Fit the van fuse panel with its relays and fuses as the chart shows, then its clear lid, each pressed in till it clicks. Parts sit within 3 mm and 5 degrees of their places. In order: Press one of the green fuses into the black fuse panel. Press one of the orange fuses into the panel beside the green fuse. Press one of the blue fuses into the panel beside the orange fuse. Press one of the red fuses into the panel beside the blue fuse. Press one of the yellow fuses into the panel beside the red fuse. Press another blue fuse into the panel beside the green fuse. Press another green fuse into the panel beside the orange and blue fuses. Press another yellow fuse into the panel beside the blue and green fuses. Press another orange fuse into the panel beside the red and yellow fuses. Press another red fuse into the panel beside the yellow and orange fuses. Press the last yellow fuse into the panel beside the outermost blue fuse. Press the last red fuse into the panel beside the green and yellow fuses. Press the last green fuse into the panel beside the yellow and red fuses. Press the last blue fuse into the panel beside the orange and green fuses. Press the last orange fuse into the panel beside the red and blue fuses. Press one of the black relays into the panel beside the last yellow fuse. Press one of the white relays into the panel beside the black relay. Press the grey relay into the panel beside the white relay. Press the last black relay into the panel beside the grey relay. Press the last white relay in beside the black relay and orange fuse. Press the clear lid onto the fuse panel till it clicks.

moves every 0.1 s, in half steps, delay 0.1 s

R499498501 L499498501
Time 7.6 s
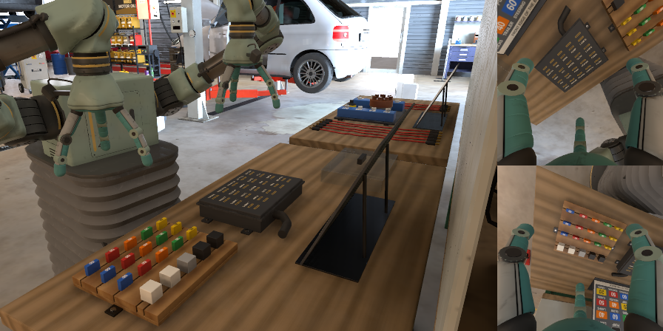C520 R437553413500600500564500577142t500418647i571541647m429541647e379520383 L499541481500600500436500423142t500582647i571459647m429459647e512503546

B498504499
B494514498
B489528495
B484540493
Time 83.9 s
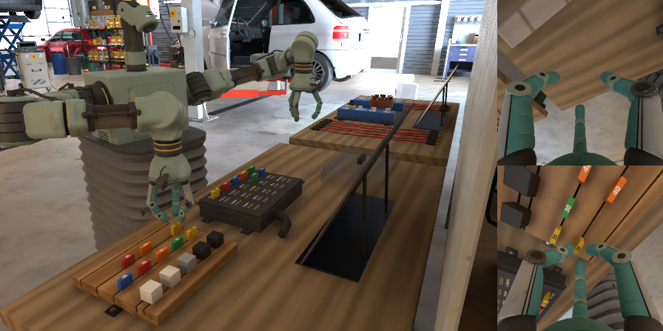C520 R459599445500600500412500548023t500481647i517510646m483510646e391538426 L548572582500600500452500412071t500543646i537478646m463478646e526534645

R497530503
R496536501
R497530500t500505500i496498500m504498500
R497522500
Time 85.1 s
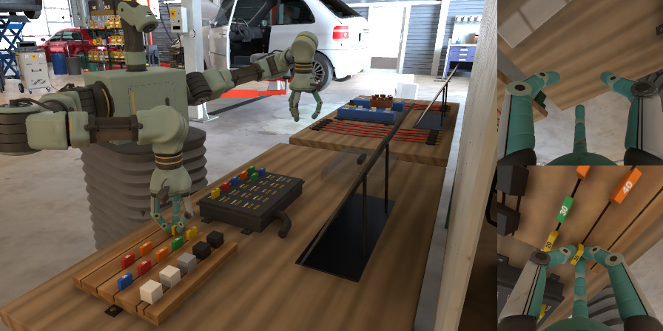C520 R459607445500600500412500548004t500486647i505506645m494506644e391543425 L548572582500600500452500412071t500543646i537478646m463478646e526534645

R499490501t500539468i464476455m536476458
R499478501t500537470i463476454m536476456
R499456501
R500432503
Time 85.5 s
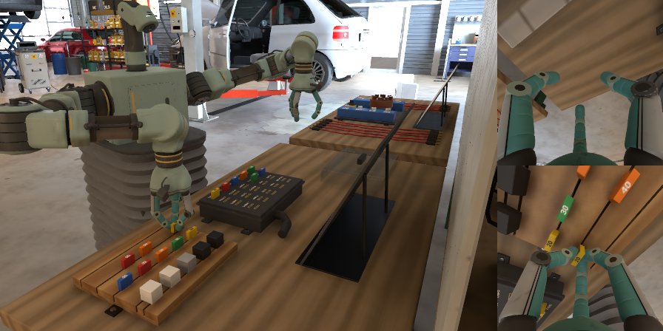C520 R459604445500600500412500548003t500488645i504506644m495506644e391541425 L548572582500600500452500412071t500543646i537478646m463478646e526534645

R511414517
R528410543
R549422569
R566446595
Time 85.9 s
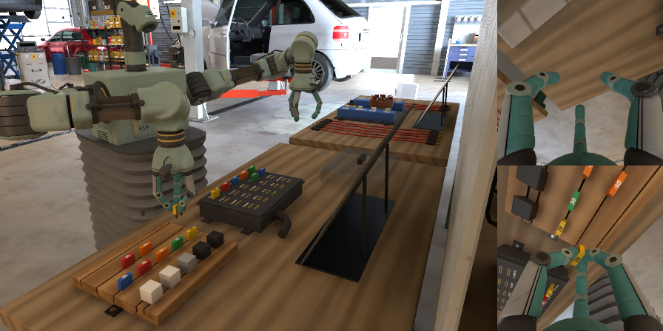C520 R462592450500600500412500548003t500488645i504506644m495506644e396534427 L548572582500600500452500412071t500543646i537478646m463478646e526534645

R576468608
R580484615
R582490616
R582492616
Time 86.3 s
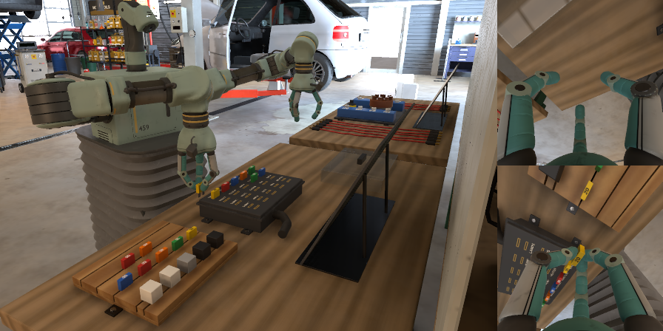C520 R475588466500600500412500548003t500488645i504506644m495506644e413531433 L548572582500600500452500412071t500543646i537478646m463478646e526534645

R583494618
R583494618
R580496615
R575500606
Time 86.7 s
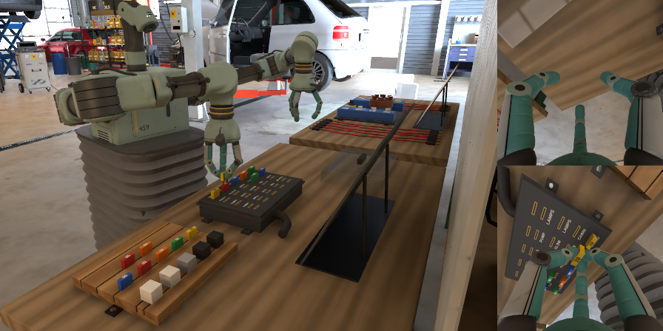C520 R489587484499600500412500548003t500488645i504506644m495506644e431531444 L548572582500600500452500412071t500543646i537478646m463478646e526534645

R562514591
R546530569
R528540545
R515540524
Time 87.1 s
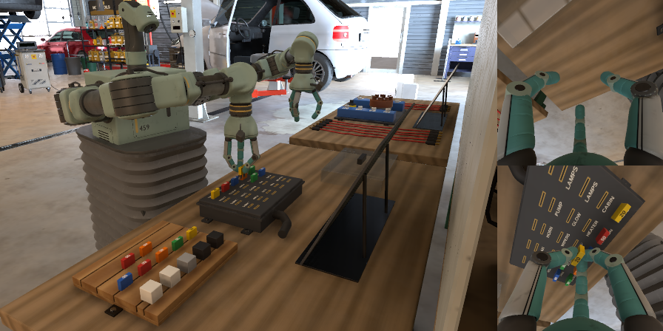C520 R498591496499600500412500548003t500488645i504506644m495506644e442533453 L548572582500600500452500412071t500543646i537478646m463478646e526534645

R504530510
hold
hold
hold
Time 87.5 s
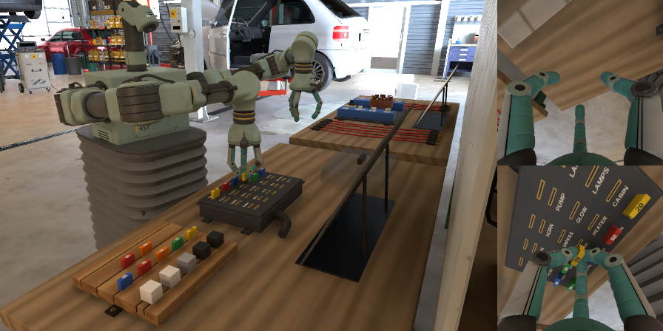C520 R499595497500600500412500548003t500488645i504506644m495506644e443536453 L548572582500600500452500412071t500543646i537478646m463478646e526534645

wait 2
R497500500
R497502500
R496506499500502500500
R496508499
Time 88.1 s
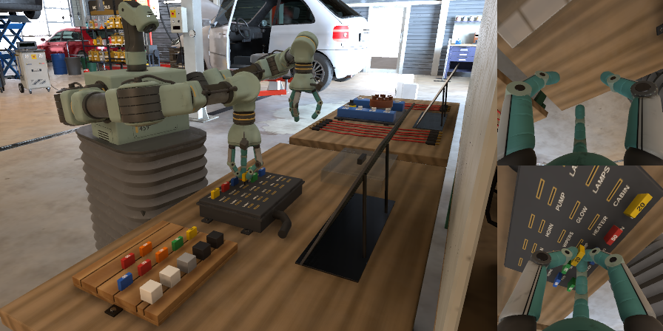C520 R499595497500600500412500548003t500488645i504506644m495506644e443536453 L548572582500600500452500412071t500543646i537478646m463478646e526534645

R496510499
R497512500
R497512500
R497514500
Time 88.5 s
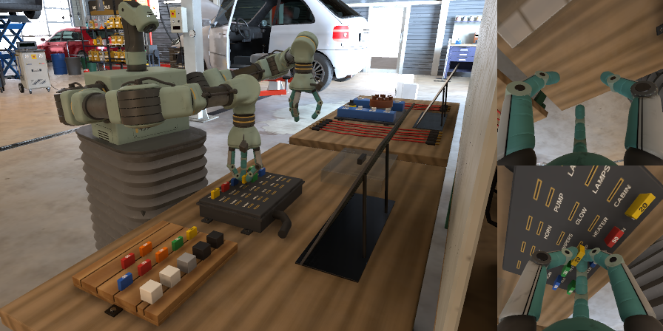C520 R498597497500600500413500549003t500488645i504506644m495506644e443538453 L548572582500600500452500412071t500543646i537478646m463478646e526534645

R497514500
R497516500
R497518500
R497518500
